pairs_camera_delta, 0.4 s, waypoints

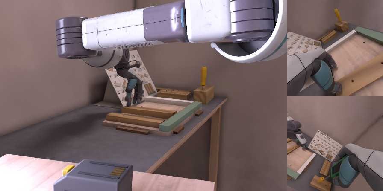R 351 -410 1625, -1 98 21, -89 -10 44, 35, tips 8 27 152, 30 78 153, 9 87 155. L -49 27 1504, -4 99 16, -45 13 -89, 61, tips 20 -17 154, 29 -98 155, 6 -98 154. Base. Camera 1259, 0 -98 -21

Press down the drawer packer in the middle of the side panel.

R: position x=-4 y=-1 z=+3 rotation rx=+0.0 ry=+0.0 rz=-0.2 grip=-15 thumb thumb_x=+9 thumb_y=+34 thumb_z=-9 index index_x=-1 index_y=-18 index_z=-6 middle middle_x=-1 middle_y=-15 middle_z=-5 | L: position x=+0 y=+3 z=-3 rotation rx=+2.8 ry=+0.5 rz=-1.8 grip=-5 thumb thumb_x=+5 thumb_y=-5 thumb_z=+0 index index_x=+0 index_y=+0 index_z=+0 middle middle_x=+0 middle_y=+0 middle_z=+0 | base forward=+0 left=+0 turn_left=+0.0
